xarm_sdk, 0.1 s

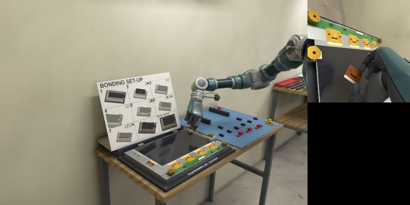R 452 -312 81, 30 0 -95, 5 100 1, 13, tips 17 26 107, 18 65 107, 6 44 70, -10 41 62, -21 40 56. Base. Camera 693 796 565, -5 -95 -30, -100 5 1
arm.set_servo_cartesian([451.6, -311.8, 80.8, 179.1, 17.6, 177.1])
arm.set_gripper_position(119)
arm.move_thumb(17.3, 25.8, 106.7)
arm.move_index(17.5, 64.8, 107.4)
arm.move_middle(6.5, 43.6, 69.6)
arm.move_ring(-9.5, 40.6, 62.3)
arm.move_little(-20.9, 40.2, 56.3)
base.move(0.0, 0.0, 0.0)

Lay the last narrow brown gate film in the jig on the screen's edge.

arm.set_servo_cartesian([502.5, -285.0, 80.9, 178.9, 14.5, 167.7])
arm.set_gripper_position(103)
arm.move_thumb(17.2, 26.3, 105.5)
arm.move_index(17.5, 63.0, 107.4)
arm.move_middle(6.5, 43.5, 70.2)
arm.move_ring(-9.6, 40.4, 62.2)
arm.move_little(-21.0, 39.7, 56.5)
base.move(0.1, 0.0, 0.0)
